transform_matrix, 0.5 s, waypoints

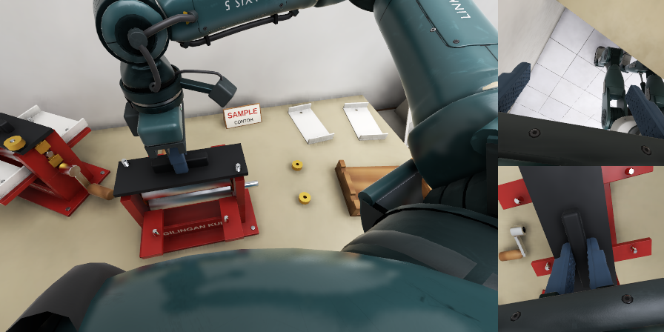R 371 -83 198, 0 -1 -100, -94 35 0, 15. L 299 387 377, 0 0 -100, 0 -100 0, 110. Base. Head -33 51. Camera 94 -41 500, 53 -34 -78, -54 -84 0
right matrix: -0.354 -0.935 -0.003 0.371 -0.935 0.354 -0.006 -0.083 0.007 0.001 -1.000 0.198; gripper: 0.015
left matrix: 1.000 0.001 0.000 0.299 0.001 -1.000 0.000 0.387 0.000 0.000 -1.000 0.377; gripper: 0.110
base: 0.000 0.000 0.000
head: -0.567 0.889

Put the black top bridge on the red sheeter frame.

right matrix: -0.349 -0.937 0.001 0.371 -0.937 0.349 0.001 -0.083 -0.001 0.000 -1.000 0.192; gripper: 0.028
left matrix: 1.000 0.001 0.000 0.299 0.001 -1.000 0.000 0.387 0.000 0.000 -1.000 0.376
base: -0.001 0.000 0.000
head: -0.558 0.886
